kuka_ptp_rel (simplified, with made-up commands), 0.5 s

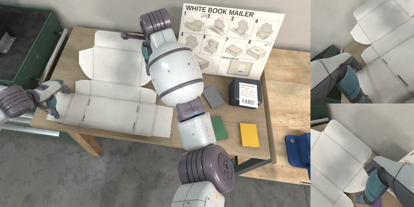R joints 68 20 -42 70 40 -91 22, 834 -132 1012, -32 -4 -95, 94 12 -32, 57, tips 22 19 153, 30 97 155, 6 97 155. L joints 42 48 -48 109 27 -69 50, 663 235 892, 1 0 -100, -100 -1 -1, 101, tips 20 4 153, 30 -117 155, 5 -118 154. Torso joints 555. Base. Camera 302 -221 1698, 46 5 -89, 15 -99 2

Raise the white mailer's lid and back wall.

R: PTP_REL {A1 -7.48, A2 8.31, A3 2.67, A4 26.44, A5 0.10, A6 -6.41, A7 10.31}
R: GRIP(57.4)
L: PTP_REL {A1 -0.04, A2 -0.03, A3 -0.04, A4 -0.05, A5 -0.02, A6 0.02, A7 0.00}
L: GRIP(84.7)
L: SET_thumb({thumb_x 0.8, thumb_y -5.3, thumb_z 0.3})
L: SET_index({index_x 0.0, index_y 4.2, index_z 0.0})
L: SET_middle({middle_x 0.1, middle_y 1.3, middle_z 0.0})
